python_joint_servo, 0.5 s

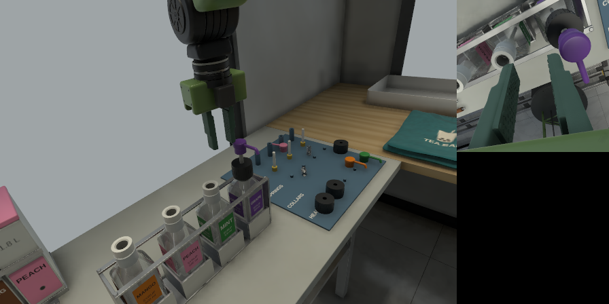R joints -6 32 92 1 56 0, 870 89 249, 0 1 -100, 10 -99 -1, 30. Torso joints 543. Base. Camera 423 266 500, 80 -34 -49, -45 -89 -13
arm.servo_j([-0.107, 0.561, 1.599, 0.010, 0.977, -0.002])
arm.gripper.move(0.030)
torso.move(0.543)
base.move(0.000, 0.000, 0.000)

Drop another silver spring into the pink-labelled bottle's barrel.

arm.servo_j([0.043, 0.629, 1.463, 0.004, 1.048, -0.029])
